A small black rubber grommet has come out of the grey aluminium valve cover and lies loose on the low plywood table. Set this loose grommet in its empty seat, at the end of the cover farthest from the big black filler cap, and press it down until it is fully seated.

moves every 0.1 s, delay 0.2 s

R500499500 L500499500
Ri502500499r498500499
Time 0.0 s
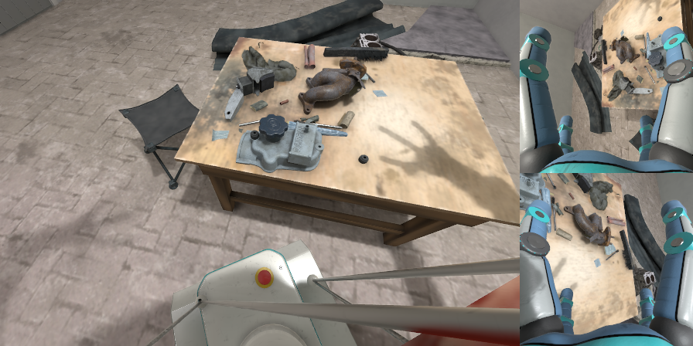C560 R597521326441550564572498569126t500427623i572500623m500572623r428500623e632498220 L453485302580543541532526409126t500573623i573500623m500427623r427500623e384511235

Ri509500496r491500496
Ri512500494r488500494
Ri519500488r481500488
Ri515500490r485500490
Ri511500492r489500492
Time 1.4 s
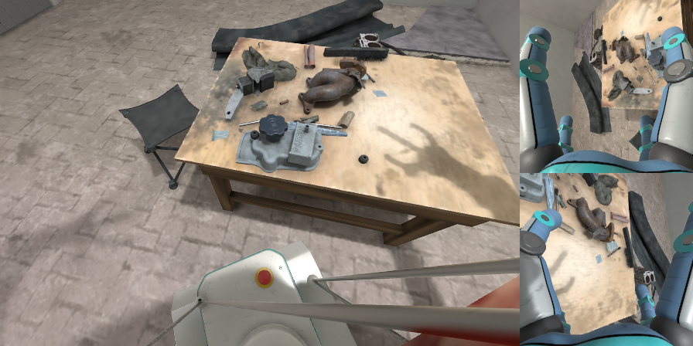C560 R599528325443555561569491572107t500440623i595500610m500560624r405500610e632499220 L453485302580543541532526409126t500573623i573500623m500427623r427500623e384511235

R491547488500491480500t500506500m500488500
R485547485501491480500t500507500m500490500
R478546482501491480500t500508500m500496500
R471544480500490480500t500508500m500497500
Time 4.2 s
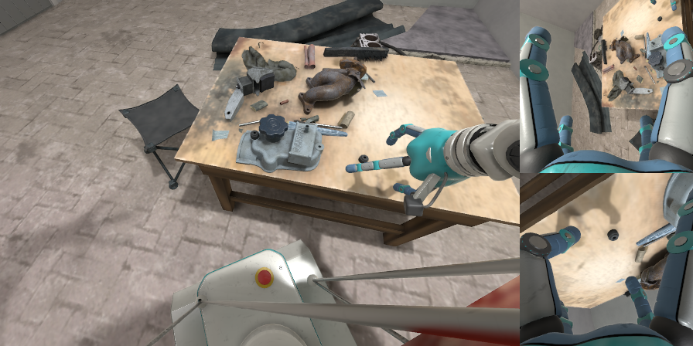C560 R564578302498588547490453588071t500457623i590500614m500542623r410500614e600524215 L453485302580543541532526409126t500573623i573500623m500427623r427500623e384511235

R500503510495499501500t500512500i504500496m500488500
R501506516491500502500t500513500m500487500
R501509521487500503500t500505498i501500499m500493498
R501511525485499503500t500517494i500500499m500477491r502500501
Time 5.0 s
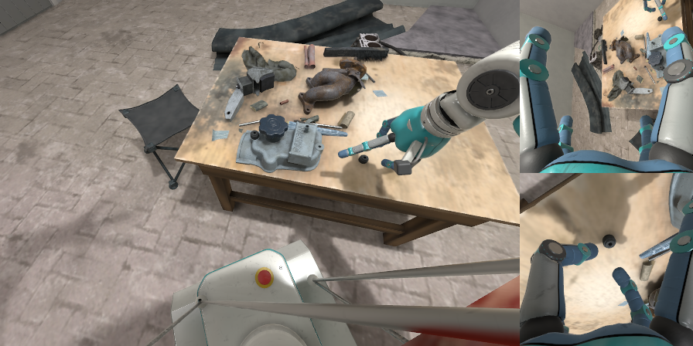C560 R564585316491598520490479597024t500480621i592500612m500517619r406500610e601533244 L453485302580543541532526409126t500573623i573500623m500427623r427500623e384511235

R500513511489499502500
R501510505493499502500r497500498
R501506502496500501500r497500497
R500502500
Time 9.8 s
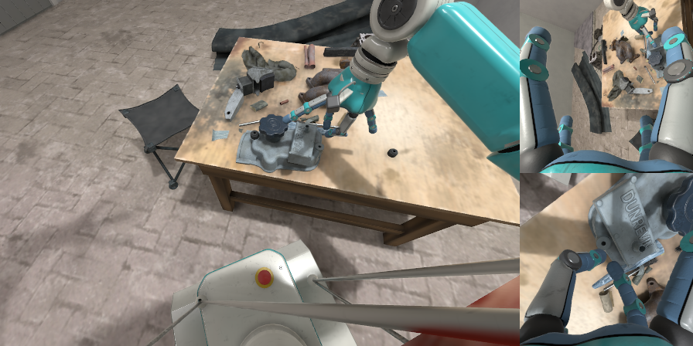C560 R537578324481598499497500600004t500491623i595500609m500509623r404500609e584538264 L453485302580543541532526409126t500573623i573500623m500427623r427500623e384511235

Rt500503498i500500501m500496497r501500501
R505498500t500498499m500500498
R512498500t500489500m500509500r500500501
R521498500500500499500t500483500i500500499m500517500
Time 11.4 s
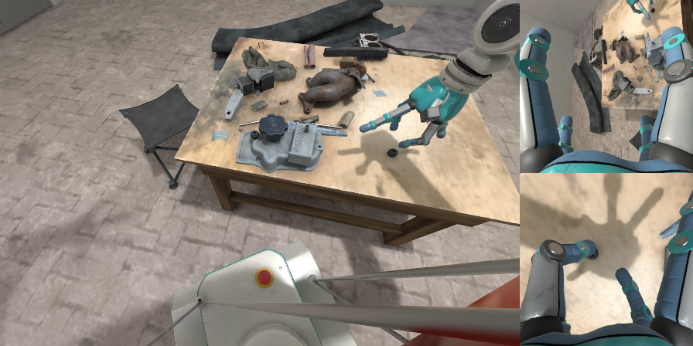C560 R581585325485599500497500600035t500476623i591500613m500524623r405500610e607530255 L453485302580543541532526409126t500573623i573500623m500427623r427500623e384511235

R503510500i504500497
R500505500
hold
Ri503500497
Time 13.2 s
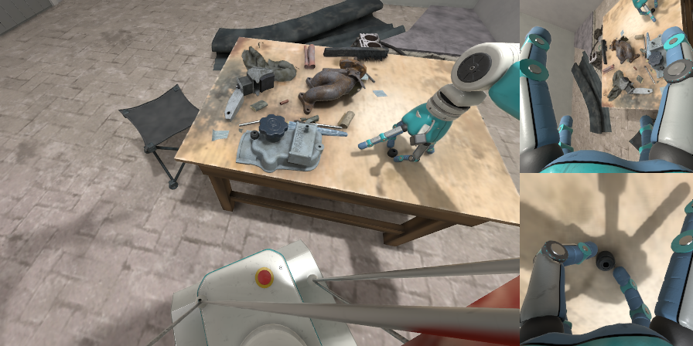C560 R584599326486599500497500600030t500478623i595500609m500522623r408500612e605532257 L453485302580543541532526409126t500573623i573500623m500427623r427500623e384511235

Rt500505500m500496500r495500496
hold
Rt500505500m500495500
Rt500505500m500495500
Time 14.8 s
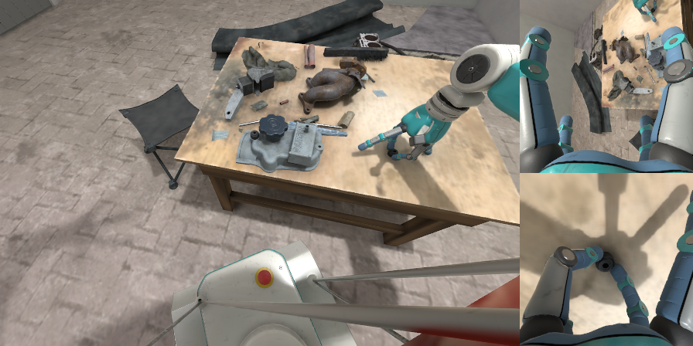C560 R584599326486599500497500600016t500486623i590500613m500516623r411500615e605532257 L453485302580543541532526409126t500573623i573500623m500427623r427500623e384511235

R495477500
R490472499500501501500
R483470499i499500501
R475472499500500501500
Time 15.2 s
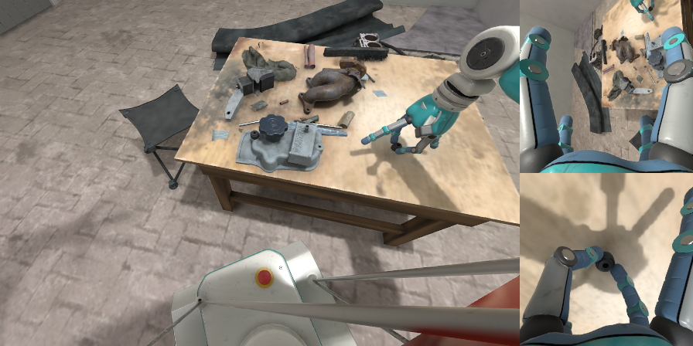C560 R581590326486599500498500600016t500486623i588500615m500516623r410500614e606531256 L453485302580543541532526409126t500573623i573500623m500427623r427500623e384511235

R469478499500499502500
R466483499i501500499
R464487499500500501500
R463491499
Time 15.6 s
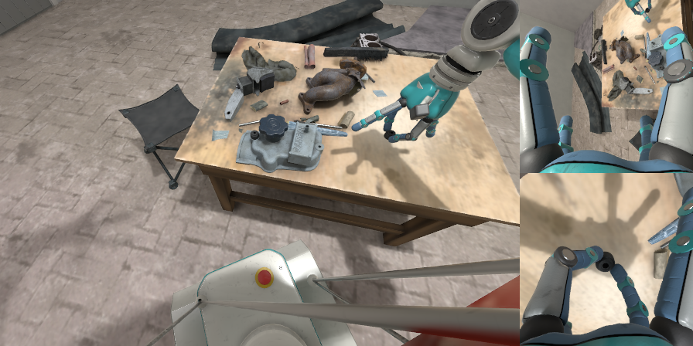C560 R569581325484599500497500600016t500486623i587500616m500516623r410500614e603533258 L453485302580543541532526409126t500573623i573500623m500427623r427500623e384511235

R463494499500500501500i499500500
R462496499e475508507
R462498498499500501500
R464499498
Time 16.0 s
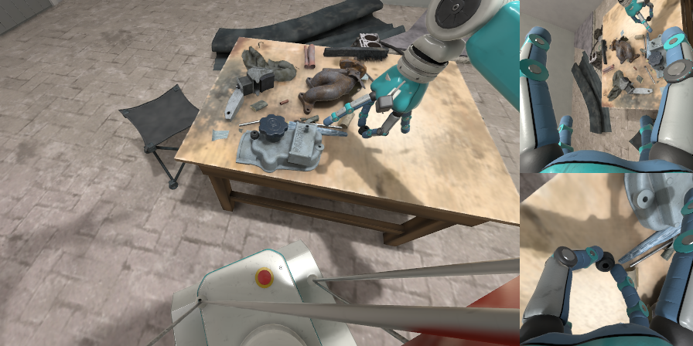C560 R554578325483599500497500600016t500486623i587500615m500516623r410500614e596535261 L453485302580543541532526409126t500573623i573500623m500427623r427500623e384511235

R471500499500500501500
R478500499
R486500499
R492499499
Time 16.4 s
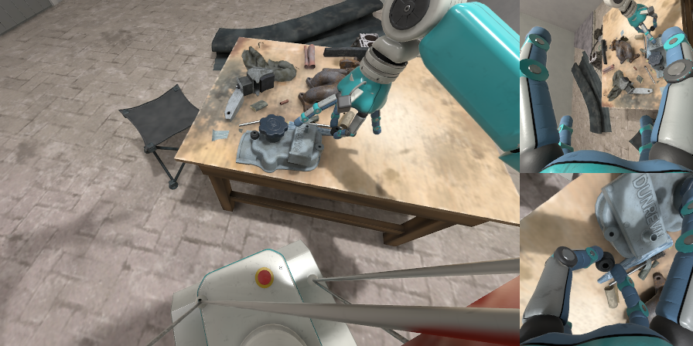C560 R540578325482598499498500600016t500486623i586500616m500516623r410500614e587538264 L453485302580543541532526409126t500573623i573500623m500427623r427500623e384511235

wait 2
R500499500
hold
R500500500
R499502500
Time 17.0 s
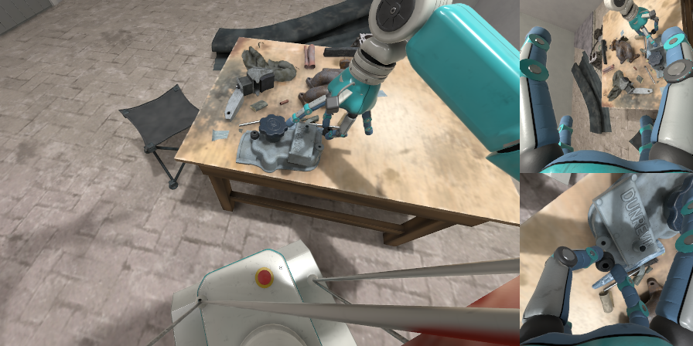C560 R537578325482598499498500600016t500486623i586500616m500516623r410500614e584538264 L453485302580543541532526409126t500573623i573500623m500427623r427500623e384511235

R498506499
R497511500
R498514500
R499513499
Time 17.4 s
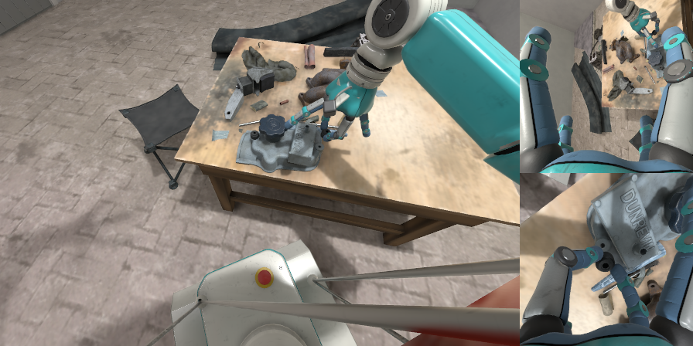C560 R536582325482598499498500600016t500486623i586500616m500516623r410500614e583538264 L453485302580543541532526409126t500573623i573500623m500427623r427500623e384511235

R500512499
R500510500
R500507500
R500504500
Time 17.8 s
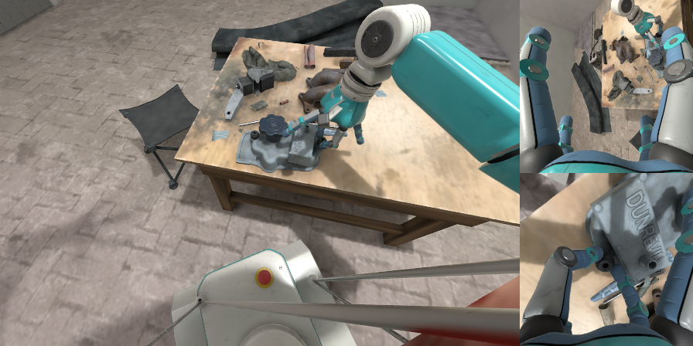C560 R536587325481598499498500600016t500486623i586500616m500516623r410500614e583538264 L453485302580543541532526409126t500573623i573500623m500427623r427500623e384511235

Rt500503499m500496499
R500499500t500501500m500499500
Rt500499500m500501500
Rt500497500m500503500
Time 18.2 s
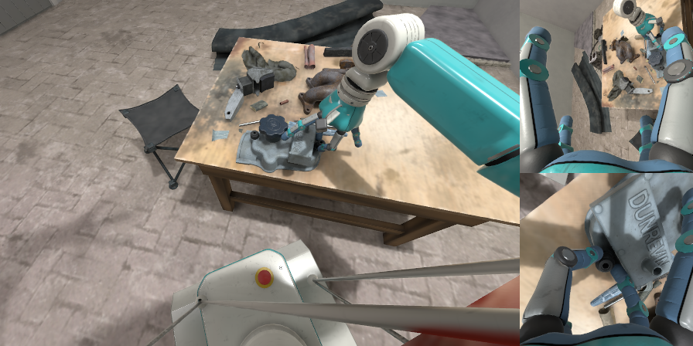C560 R536589325481598499498500600018t500485624i586500616m500516624r410500614e583538263 L453485302580543541532526409126t500573623i573500623m500427623r427500623e384511235

Rt500496499m500504499
Rt500494500i502500499m500505500r499500499
Rt500496500i506500496m500505500r497500497
Rt500498500i507500495m500505500r496500497
Ri507500495r494500495
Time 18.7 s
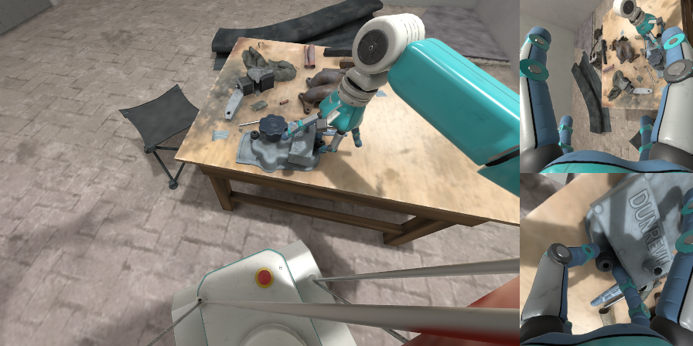C560 R536589325481598499498500600027t500479624i588500614m500520623r410500614e583538263 L453485302580543541532526409126t500573623i573500623m500427623r427500623e384511235

Rm500503500
Ri503500498r497500497
Ri501500499m500501500r498500498
hold
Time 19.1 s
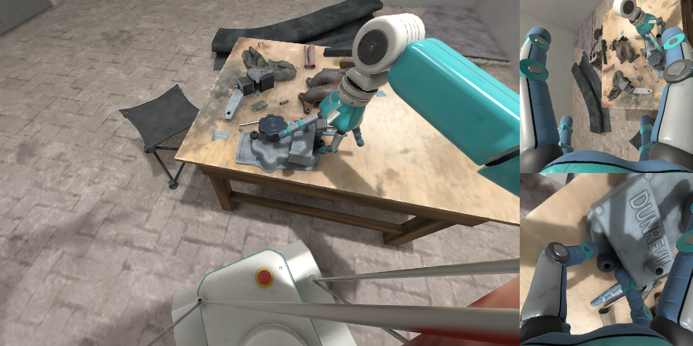C560 R536589325481598499498500600030t500479623i596500609m500523623r405500610e583538263 L453485302580543541532526409126t500573623i573500623m500427623r427500623e384511235

Ri501500499m500498500
R500496500i502500498
R500493500501498498500
R499491500501496495500m500498500
R498491500501495492500t500506500m500495500
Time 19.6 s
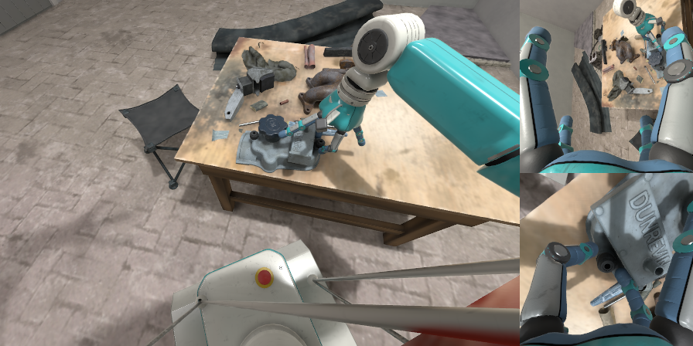C560 R536589325481598499498500600030t500479623i595500610m500522623r404500609e583538263 L453485302580543541532526409126t500573623i573500623m500427623r427500623e384511235

R497492500501494490500
R498493500501494490500t500506500m500495500
R498496501500495492500t500506500m500495500
R498498501500496494500t500506500m500495500
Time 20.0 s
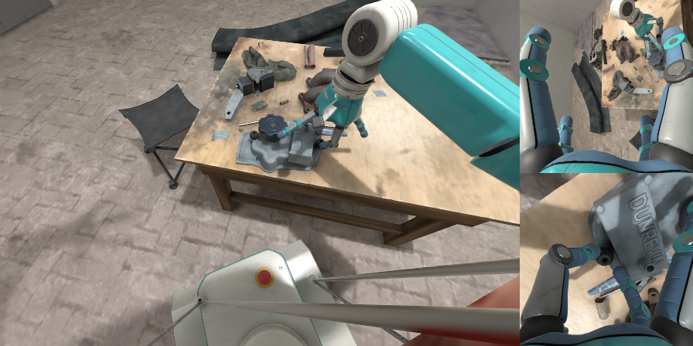C560 R535585325494600500489499599020t500484623i595500610m500518623r404500609e581538268 L453485302580543541532526409126t500573623i573500623m500427623r427500623e384511235

R499500500500497496500t500506500m500495500
Rt500506500m500495500
R500501499t500506500m500495500
R500502499t500505500m500495500
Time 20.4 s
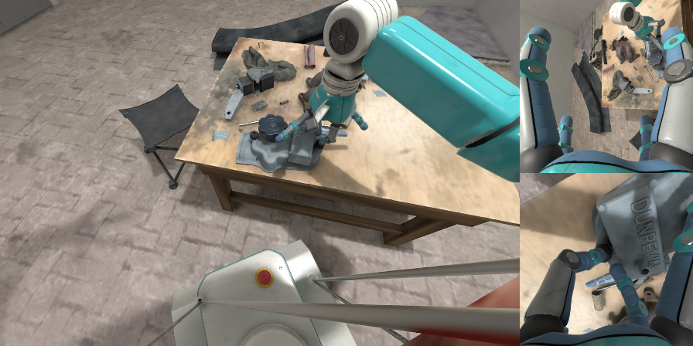C560 R535585325502600500484500599008t500491624i595500610m500513623r404500609e580537271 L453485302580543541532526409126t500573623i573500623m500427623r427500623e384511235

R501503499m500494500
R501504499m500494500
R502505498t500502499m500497499
R503507497500500499500t500505497i500500499m500494496r502500502
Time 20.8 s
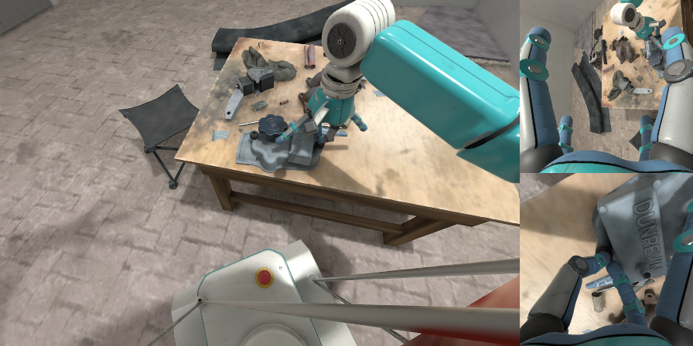C560 R535586325502600500484500599000t500496624i595500610m500507624r404500609e580538271 L453485302580543541532526409126t500573623i573500623m500427623r427500623e384511235

R504510497i498500501r505500504
R504513497t500504498i498500502m500494497
R505515496i499500501r504500503
R506517495r505500503
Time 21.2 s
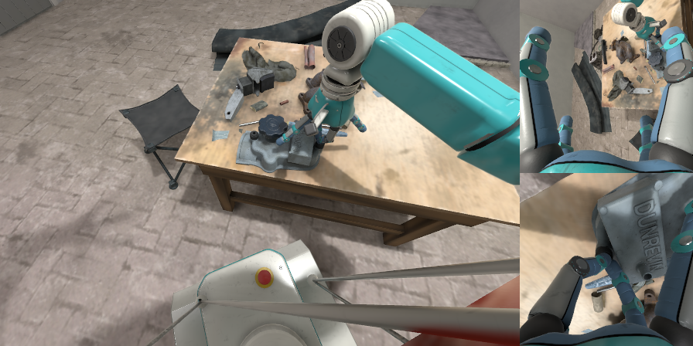C559 R535587326502600501483499599000t500498622i593500612m500507623r405500610e581538270 L453485302580543541532526409126t500573623i573500623m500427623r427500623e384511235

R507519495r504500503
R507520495i499500500
R508521494r502500502
R508522494
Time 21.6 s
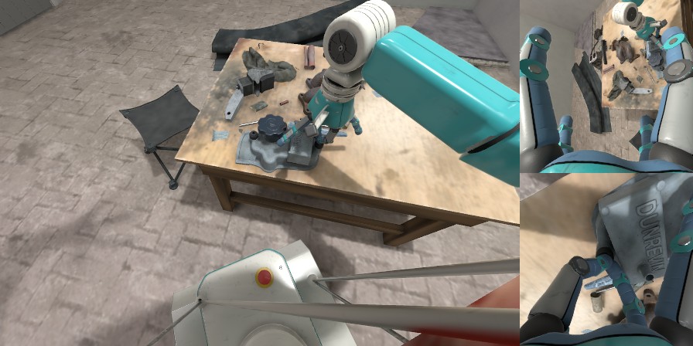C559 R535587326501600503483497599000t500499622i591500613m500508622r412500615e581538270 L453485302580543541532526409126t500573623i573500623m500427623r427500623e384511235

Ri496500502
R500500501500500500500 L501500502
hold
Ri499500501r499500499
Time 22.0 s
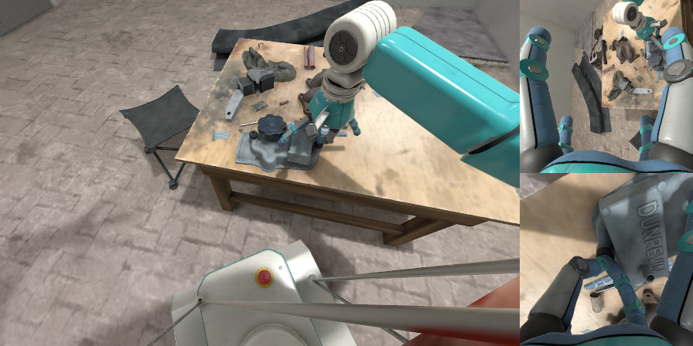C559 R535587326501600503483497599000t500499622i588500614m500508622r413500616e581538270 L453485302580543541532526409126t500573623i573500623m500427623r427500623e384511235

hold
hold
Rr501500500
R501500499
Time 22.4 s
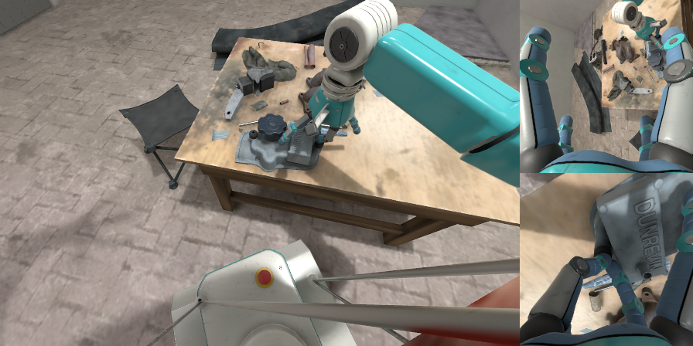C560 R534586326501600504483497598000t500498623i586500616m500507623r414500616e581538270 L453485302580543541532526409126t500573623i573500623m500427623r427500623e384511235

R501499499
R501499499
R501497499
R501494498501500500500t500502498m500495497r499500500
R501490497502501501500t500494500i504500498m500502499r496500498
R502488496504501502500t500484500i507500495m500512500r493500495
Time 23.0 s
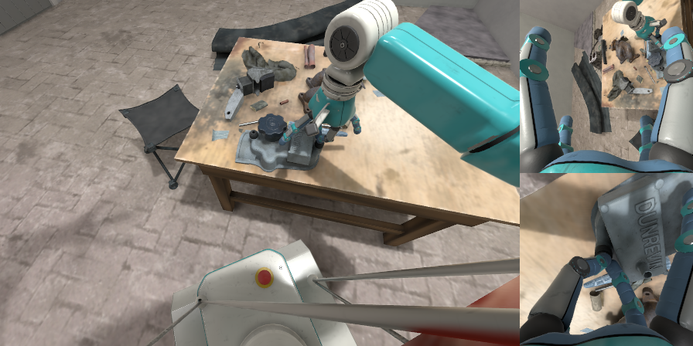C560 R535586326501600503483497599000t500497623i586500616m500507623r414500616e581538269 L453485302580543541532526409126t500573623i573500623m500427623r427500623e384511235

R503485493508502503500t500483500i509500493m500516500r491500493
R503484489511503504500t500485500i505500496m500515501
R504484487513504504500i505500495
R505485487514504505500i503500497
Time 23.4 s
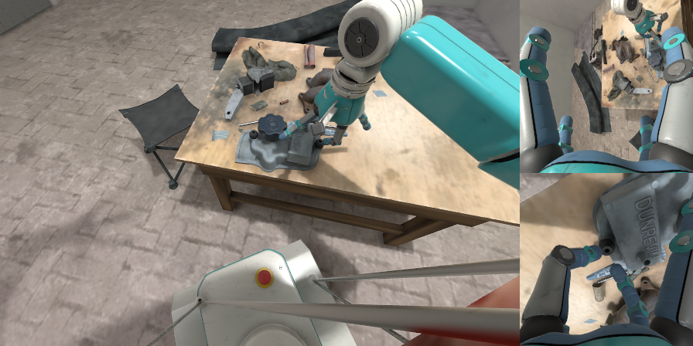C560 R536580323497599515487485598026t500480623i593500611m500520623r405500610e585538262 L453485302580543541532526409126t500573623i573500623m500427623r427500623e384511235

R505486486515504505500
R504488486515504505500
R504491486515503505500
R504493487514503505500
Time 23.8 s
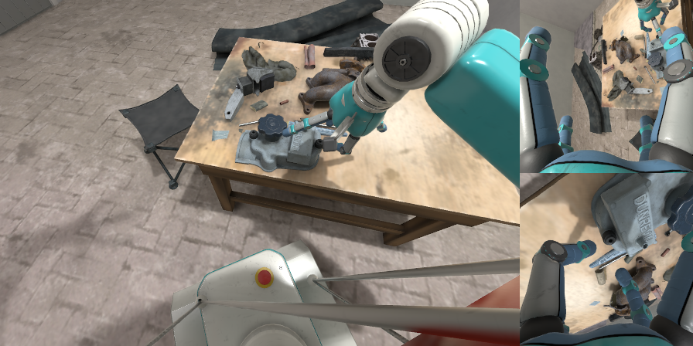C560 R537574317491593536495463593034t500477623i596500608m500524623r404500608e592537247 L453485302580543541532526409126t500573623i573500623m500427623r427500623e384511235

R503495489511503504500
R502497492508502503500
R501499496
hold
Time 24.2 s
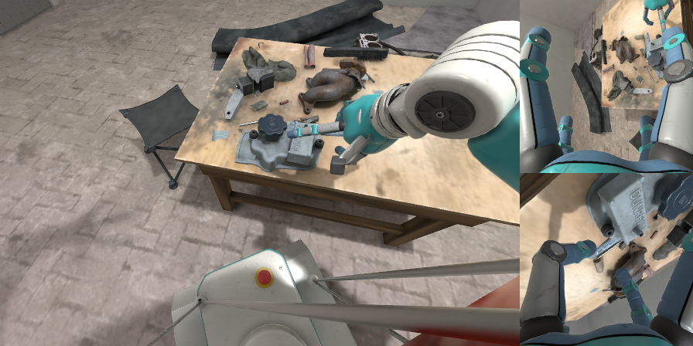C560 R538571313487585552501448585034t500477623i596500608m500524623r404500608e596534235 L453485302580543541532526409126t500573623i573500623m500427623r427500623e384511235

hold
hold
hold
hold
